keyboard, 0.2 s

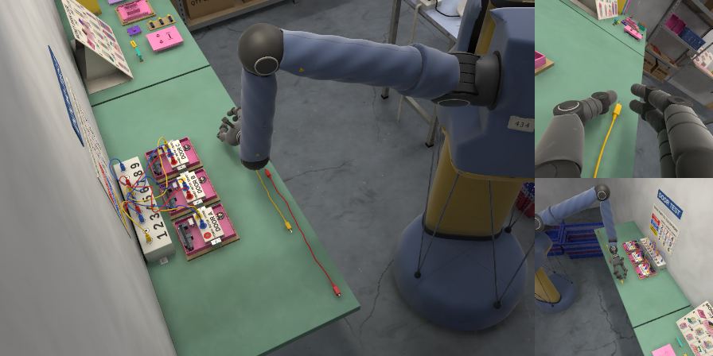R -245 1311 1330, -37 40 84, 73 -43 53, 20, tips 0 -22 177, 15 21 178, -15 21 178. Base. Camera 1375, -6 78 63, 100 8 0

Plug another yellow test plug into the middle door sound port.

> d1 f11
